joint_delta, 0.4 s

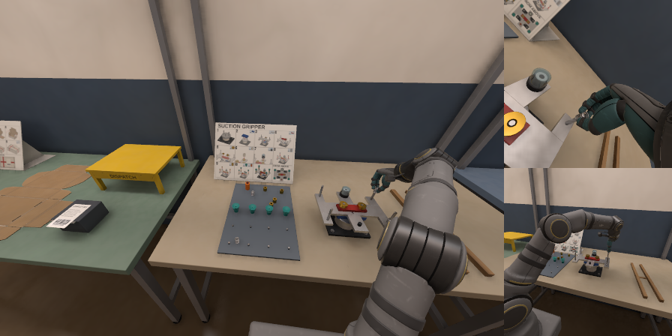R joints 26 30 -15 64 34 59 -49, 554 -253 137, 2 -1 -100, 100 3 2, 5, tips 13 30 104, 20 47 105, 5 47 105. Torso joints 400. Base. Camera 28 167 562, 82 9 -57, 11 -99 0

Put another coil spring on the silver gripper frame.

R500497504528505477486495t501511496i499494498m500495498 B500500500
